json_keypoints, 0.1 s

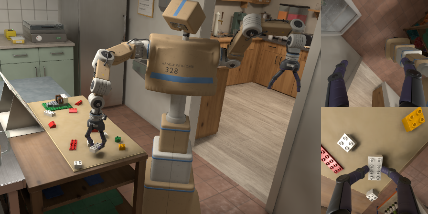R 480 -407 56, 0 0 -100, 40 92 0, 25, tips 0 -20 145, 0 22 146. L 301 502 382, 0 0 -100, 0 -100 0, 126, tips 0 75 146, 0 -74 147. Base. Camera 1774 -131 831, -92 1 -38, -2 100 9
{"right": {"points": [479.5, -406.8, 176.2, 470.8, -427.5, 56.3, 488.4, -386.6, 56.2], "thumb": [0.0, -19.5, 145.1], "index": [0.0, 21.6, 145.9]}, "left": {"points": [300.8, 502.5, 501.9, 300.6, 429.2, 382.0, 300.6, 575.3, 381.8], "thumb": [0.0, 74.5, 146.0], "index": [0.0, -74.1, 146.5]}, "base": [0.0, 0.0, 0.000]}

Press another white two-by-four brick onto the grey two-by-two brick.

{"right": {"points": [452.3, -444.0, 194.7, 442.4, -455.7, 74.7, 461.8, -433.0, 74.6], "thumb": [0.0, 10.2, 129.8], "index": [0.0, -22.9, 119.3]}, "left": {"points": [300.2, 501.2, 502.5, 299.9, 428.1, 382.5, 300.0, 574.2, 382.5]}}
